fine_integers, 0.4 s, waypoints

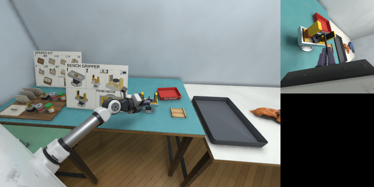R 670 224 969, 83 -40 -39, 20 -44 87, 5. Base. Camera 246 41 1387, 70 38 -61, 48 -88 0
66971,22366,96927,19278,8140,9116,498,0,0,0

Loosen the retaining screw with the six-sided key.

67078,22163,96773,19165,8633,9302,0,-4,-2,0
